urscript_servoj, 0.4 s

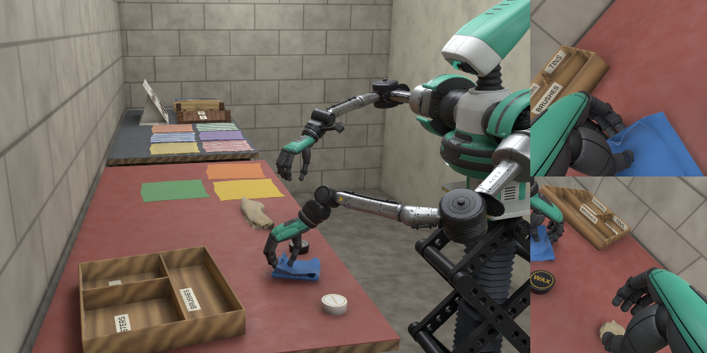R joints 101 79 -105 115 80 -34 16, 510 -249 177, 13 15 -98, 89 42 18, 36, tips 15 21 124, 21 72 125, 4 72 125, -13 73 121, -28 75 109. L joints 57 25 -65 80 31 -58 40, 607 52 32, 5 0 -100, -96 26 -5, 23, tips 15 -28 125, 21 -66 126, 4 -66 125, -13 -67 122, -28 -69 109. Torso joints 278. Base. Camera 868 1315 641, -16 -95 -28, -99 16 0
servoj([1.7675, 1.3805, -1.8368, 2.0089, 1.3908, -0.5936, 0.2872]) # right
rq_move(160) # right
set_thumb([0.015, 0.021, 0.124]) # right
set_index([0.021, 0.072, 0.125]) # right
set_middle([0.004, 0.072, 0.125]) # right
set_ring([-0.013, 0.073, 0.121]) # right
set_little([-0.028, 0.075, 0.109]) # right
servoj([0.9937, 0.4356, -1.1321, 1.4011, 0.5345, -1.0049, 0.6920]) # left
rq_move(195) # left
set_thumb([0.015, -0.028, 0.125]) # left
set_index([0.021, -0.066, 0.126]) # left
set_middle([0.004, -0.066, 0.125]) # left
set_ring([-0.013, -0.067, 0.122]) # left
set_little([-0.028, -0.069, 0.109]) # left
set_torso([0.278])
set_base([0.000, 0.000, 0.0000])

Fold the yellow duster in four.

set_ring([-0.013, 0.072, 0.121]) # right
set_little([-0.027, 0.075, 0.109]) # right
servoj([0.9773, 0.4417, -1.1290, 1.4130, 0.4788, -0.9599, 0.7228]) # left
rq_move(161) # left
set_thumb([0.015, -0.020, 0.125]) # left
set_index([0.021, -0.074, 0.126]) # left
set_middle([0.004, -0.074, 0.125]) # left
set_ring([-0.013, -0.075, 0.122]) # left
set_little([-0.028, -0.077, 0.109]) # left
